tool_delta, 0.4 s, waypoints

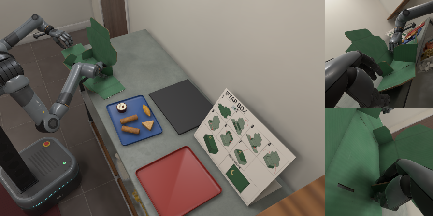R -350 1108 1318, 39 87 29, -30 -18 94, 0, tips 13 40 121, 24 53 122, 6 57 123, -14 60 121. L -633 1069 1567, 53 81 -27, -72 59 36, 44, tips 17 -16 124, 26 -77 124, 6 -77 125, -15 -77 121. Base. Camera 1128, 0 73 69, 100 0 0

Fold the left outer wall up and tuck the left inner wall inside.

R510497510501502499500t505511496i500495498m500499500r500497499 L509490532500500500501t500501500i500500500m500500500r500500500 B500500500
